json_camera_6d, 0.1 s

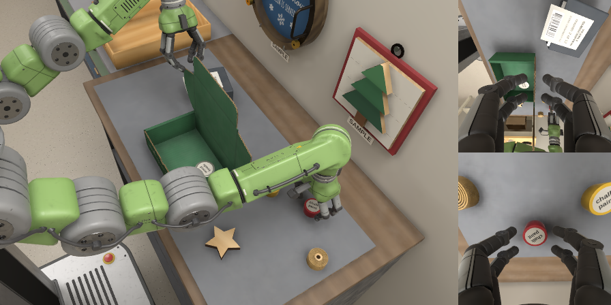R 221 129 975, 6 56 83, -50 -70 51, 56, tips 19 -36 146, 18 36 147, -18 37 147, -18 -36 146. L -116 -242 1012, 12 79 60, 86 -38 32, 23, tips 18 20 147, 18 -20 147, -18 -20 147, -18 20 147. Base. Camera 904, 3 -60 -80
{"right": {"position": [0.221, 0.129, 0.975], "rotation": [-0.865, 0.444, -0.235, -0.498, -0.701, 0.511], "gripper": 0.056, "thumb": [0.019, -0.036, 0.146], "index": [0.018, 0.036, 0.147], "middle": [-0.018, 0.037, 0.147], "ring": [-0.018, -0.036, 0.146]}, "left": {"position": [-0.116, -0.242, 1.012], "rotation": [-0.487, -0.481, 0.729, 0.865, -0.382, 0.325], "gripper": 0.023, "thumb": [0.018, 0.020, 0.147], "index": [0.018, -0.020, 0.147], "middle": [-0.018, -0.020, 0.147], "ring": [-0.018, 0.020, 0.147]}, "base": [0.000, 0.000, 0.000]}

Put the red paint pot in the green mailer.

{"right": {"position": [0.220, 0.141, 0.990], "rotation": [-0.865, 0.445, -0.233, -0.498, -0.701, 0.510], "gripper": 0.047, "thumb": [0.019, -0.031, 0.146], "index": [0.018, 0.031, 0.147], "middle": [-0.018, 0.032, 0.147], "ring": [-0.018, -0.031, 0.146]}, "left": {"position": [-0.115, -0.242, 1.012], "rotation": [-0.487, -0.481, 0.729, 0.865, -0.382, 0.325], "gripper": 0.024, "thumb": [0.018, 0.020, 0.147], "index": [0.018, -0.020, 0.147], "middle": [-0.018, -0.020, 0.147], "ring": [-0.018, 0.020, 0.147]}, "base": [0.000, 0.000, 0.000]}
